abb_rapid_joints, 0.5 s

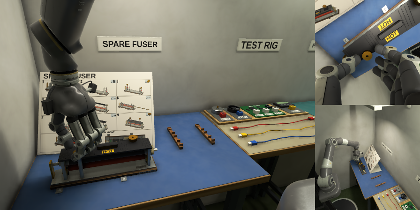R joints -68 49 -33 85 12 64 136, 495 455 132, 0 0 -100, -60 -80 0, 34, tips 0 -29 176, 30 25 177, 0 29 178, -30 25 177. Torso joints 792. Camera 31 351 440, 89 -23 -39, -24 -97 3
MoveAbsJ [-67.7,48.8,-32.6,84.8,12.1,64.5,136.4], vmax, fine, tool0;
g_MoveTo 34.4;
Set_thumb [0.0,-28.7,175.7];
Set_index [30.3,24.9,177.4];
Set_middle [0.0,29.0,178.5];
Set_ring [-30.3,25.0,177.5];
Set_torso [791.6];

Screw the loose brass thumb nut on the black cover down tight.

MoveAbsJ [-65.8,43.8,-25.0,89.9,6.2,59.6,112.2], vmax, fine, tool0;
g_MoveTo 34.2;
Set_thumb [0.0,-29.7,175.7];
Set_index [30.3,26.8,178.1];
Set_middle [0.0,27.8,178.5];
Set_ring [-30.3,27.2,177.8];
